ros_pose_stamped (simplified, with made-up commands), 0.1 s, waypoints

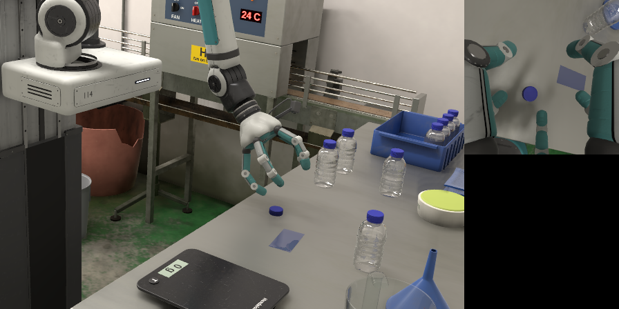R 557 151 89, 71 -7 -70, -30 -93 -21, 104, tips 0 -60 147, 57 -18 147, 35 49 147, -35 49 147, -57 -18 147. Camera 1094 -1022 609, -47 81 -35, 85 52 8
pose: {position: {x: 0.5574, y: 0.1512, z: 0.0892}, orientation: {x: -0.905, y: 0.183, z: -0.383, w: 0.041}}
gripper: {position: 0.1038}
thumb: {thumb_x: 0.0000, thumb_y: -0.0601, thumb_z: 0.1469}
index: {index_x: 0.0570, index_y: -0.0183, index_z: 0.1470}
middle: {middle_x: 0.0349, middle_y: 0.0486, middle_z: 0.1470}
ring: {ring_x: -0.0349, ring_y: 0.0486, ring_z: 0.1470}
little: {little_x: -0.0570, little_y: -0.0184, little_z: 0.1470}

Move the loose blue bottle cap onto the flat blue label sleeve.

pose: {position: {x: 0.5645, y: 0.1436, z: 0.0775}, orientation: {x: -0.911, y: 0.173, z: -0.375, w: 0.024}}
gripper: {position: 0.1041}
thumb: {thumb_x: 0.0000, thumb_y: -0.0598, thumb_z: 0.1471}
index: {index_x: 0.0571, index_y: -0.0188, index_z: 0.1470}
middle: {middle_x: 0.0350, middle_y: 0.0481, middle_z: 0.1470}
ring: {ring_x: -0.0350, ring_y: 0.0481, ring_z: 0.1470}
little: {little_x: -0.0571, little_y: -0.0188, little_z: 0.1470}
